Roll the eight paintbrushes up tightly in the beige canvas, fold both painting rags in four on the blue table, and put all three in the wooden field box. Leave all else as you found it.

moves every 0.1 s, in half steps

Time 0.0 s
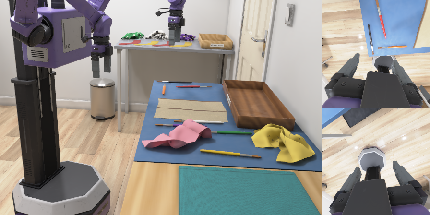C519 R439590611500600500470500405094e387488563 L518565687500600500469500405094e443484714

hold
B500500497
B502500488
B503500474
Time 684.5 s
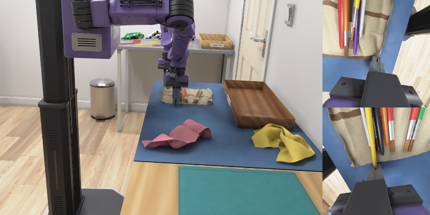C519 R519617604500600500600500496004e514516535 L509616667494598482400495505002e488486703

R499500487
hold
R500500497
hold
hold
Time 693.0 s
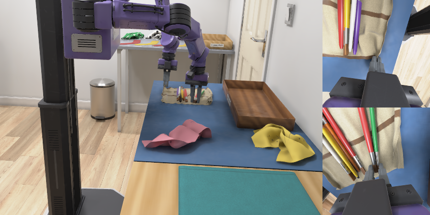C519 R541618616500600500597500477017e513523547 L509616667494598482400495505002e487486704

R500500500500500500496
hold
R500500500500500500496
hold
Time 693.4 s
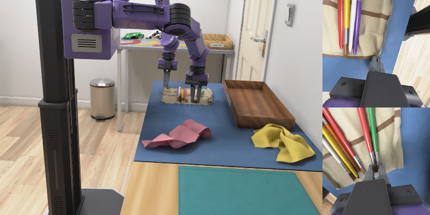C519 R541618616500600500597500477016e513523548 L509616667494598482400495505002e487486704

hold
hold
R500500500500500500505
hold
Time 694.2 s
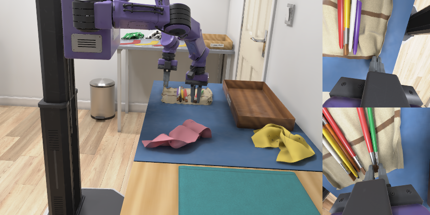C519 R541618616500600500597500477016e513523548 L509616667494598482400495505002e487486704

hold
hold
hold
hold
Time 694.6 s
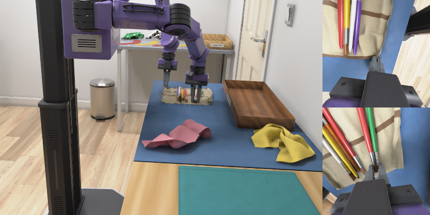C519 R542618616500600500597500477016e513523548 L509616667494598482400495505002e487486704

hold
hold
hold
hold
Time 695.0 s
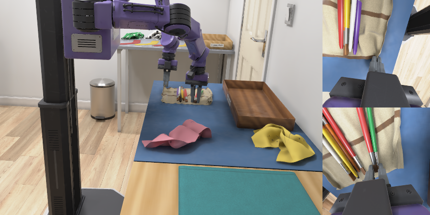C519 R542618616500600500597500477016e513523548 L509616667494598482400495505002e487486704

hold
hold
hold
hold
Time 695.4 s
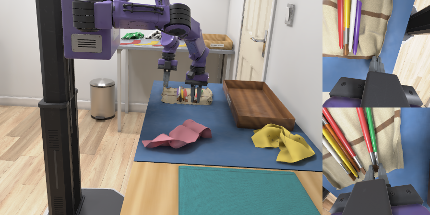C519 R542618616500600500597500477016e513523548 L509616667494598482400495505002e487486704

hold
hold
hold
hold
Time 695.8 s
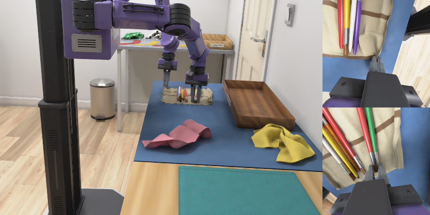C519 R541618616500600500597500477016e513523548 L509616667494598482400495505002e487486704

hold
hold
hold
hold
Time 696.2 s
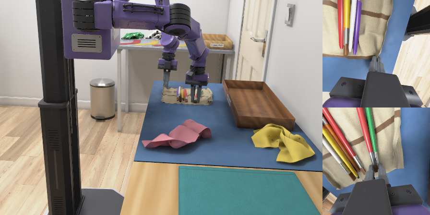C519 R541618616500600500597500477016e513523548 L509616667494598482400495505002e487486704

hold
hold
hold
hold
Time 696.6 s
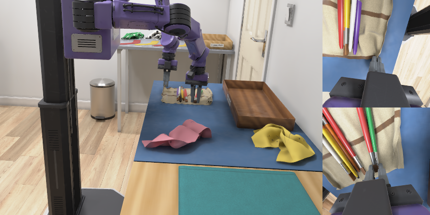C519 R541618616500600500597500477015e513523548 L509616667494598482400495505002e487486704

hold
hold
hold
hold
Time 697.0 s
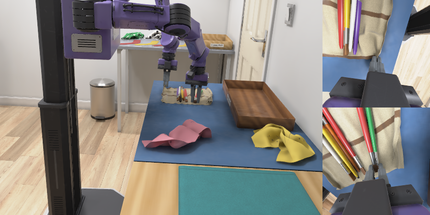C519 R541618616500600500597500477015e513523548 L509616667494598482400495505002e487486704

hold
hold
hold
hold
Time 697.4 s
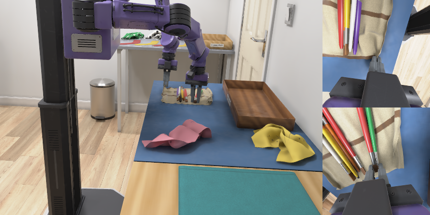C519 R541618616500600500597500477015e513523548 L509616667494598482400495505002e487486704

hold
hold
hold
hold
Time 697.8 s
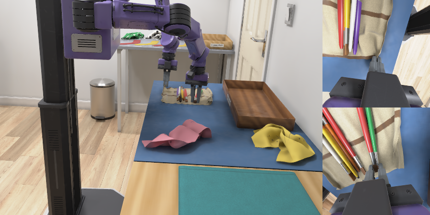C519 R541618616500600500597500477015e513523548 L509616667494598482400495505002e487486704

hold
hold
hold
hold
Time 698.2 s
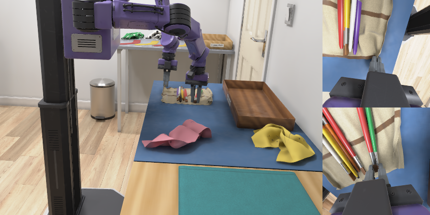C519 R541618616500600500597500477015e513523548 L509616667494598482400495505002e487486704

hold
hold
hold
hold
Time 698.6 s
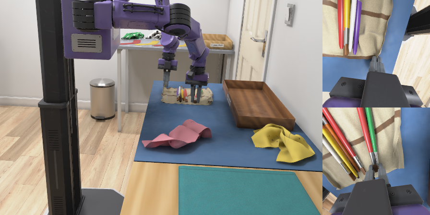C519 R541618616500600500597500477015e513523548 L509616667494598482400495505002e487486704

hold
hold
hold
hold
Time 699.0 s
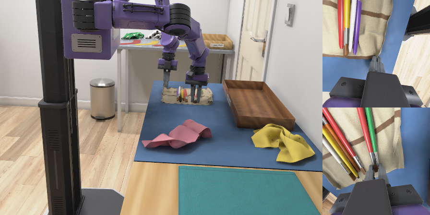C519 R541618616500600500597500477015e513523548 L509616667494598482400495505002e487486704

hold
hold
hold
hold
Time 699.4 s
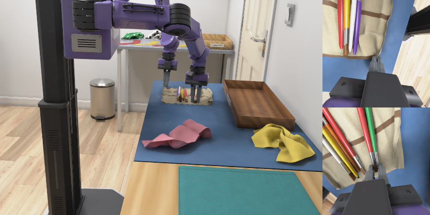C519 R541618616500600500597500477015e513523548 L509616667494598482400495505002e487486704

hold
hold
hold
hold
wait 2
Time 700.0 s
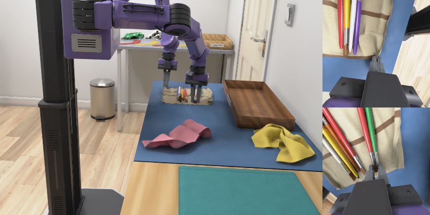C519 R541618616500600500597500477015e513523548 L509616667494598482400495505002e487486704

hold
hold
hold
hold
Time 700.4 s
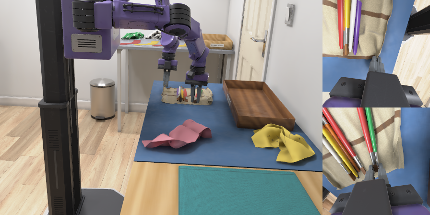C519 R541618616500600500597500477015e513523548 L509616667494598482400495505002e487486704

hold
hold
hold
hold
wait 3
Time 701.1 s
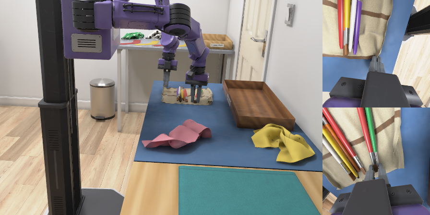C519 R541618616500600500597500477015e513523548 L509616667494598482400495505002e487486704

hold
hold
hold
hold
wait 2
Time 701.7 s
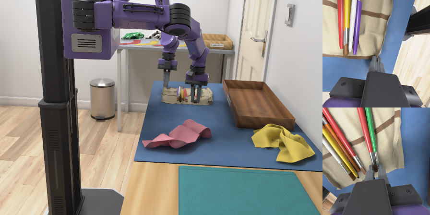C519 R541618616500600500597500477015e513523548 L509616667494598482400495505002e487486704

hold
hold
hold
hold
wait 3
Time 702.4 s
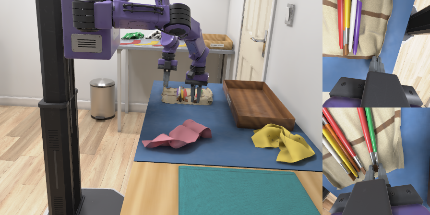C519 R541618616500600500597500477015e513523548 L509616667494598482400495505002e487486704

hold
hold
hold
hold
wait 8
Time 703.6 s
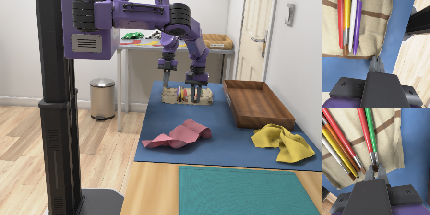C519 R541618616500600500597500477015e513523548 L509616667494598482400495505002e487486704

hold
hold
hold
hold
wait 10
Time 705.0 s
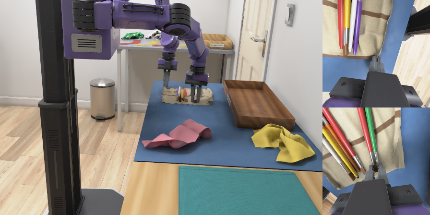C519 R541618616500600500597500477015e513523548 L509616667494598482400495505002e487486704

hold
hold
hold
hold
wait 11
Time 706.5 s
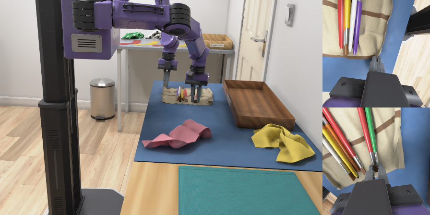C519 R541618616500600500597500477015e513523548 L509616667494598482400495505002e487486704

hold
hold
hold
hold
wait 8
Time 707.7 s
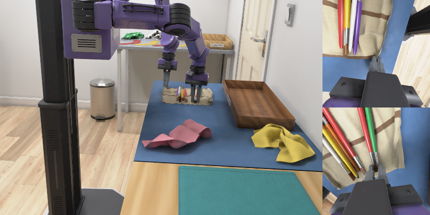C519 R541618616500600500597500477015e513523548 L509616667494598482400495505002e487486704

hold
hold
hold
hold
R499502498500500500505
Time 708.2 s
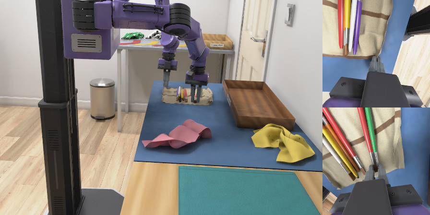C519 R541618616500600500597500477015e513523548 L509616667494598482400495505002e487486704

hold
hold
hold
hold
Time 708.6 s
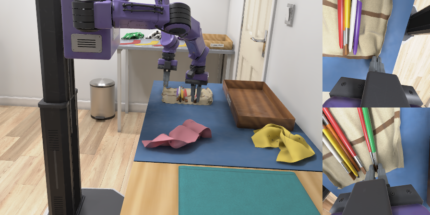C519 R541617616500600500597500477010e513522547 L509616667494598482400495505002e487486704

R500506500498500501497
hold
R500502500500500500497
hold
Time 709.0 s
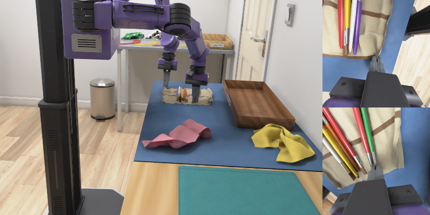C519 R541618616500600500597500477003e513523547 L509616667494598482400495505002e487486704

hold
R500502500500498500505
R498500501500496500500
R496500501500492500500
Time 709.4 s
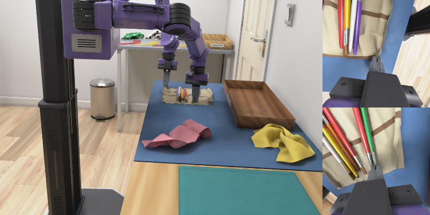C519 R541618616500600500597500478003e513523547 L509616667494598482400495505002e487486704

R493498501500490500500
R492498499500488500500
R490498501500488500500
R490500501500488500500
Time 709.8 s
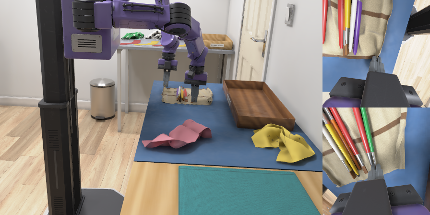C519 R540617616500600500599500484003e513522547 L509616667494598482400495505002e487486704

R489500502500488500500
R489500502500488500500e502508499
R489500502500488500500
R490500504500490500500
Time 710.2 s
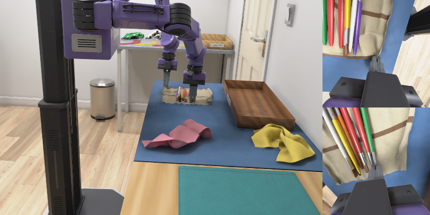C519 R538617616500600500599500490003e513523546 L509616667494598482400495505002e487486704

R491500502500492500500
R494496502
R496492501500496500500
R498484501503498500500
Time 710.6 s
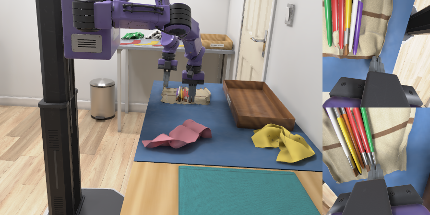C519 R537617617500600500600500495003e513522546 L509616667494598482400495505002e487486704

R496480501503498500500
R491480502
R484484503
R480488504
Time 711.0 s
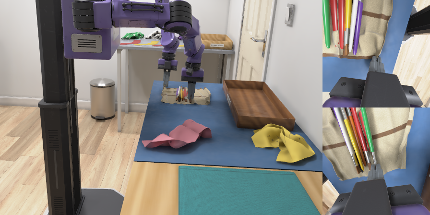C519 R536614617500600501600500495003e513520545 L509616667494598482400495505002e487486704

R477492504
R476498503
R476504503498500501500
R481508503
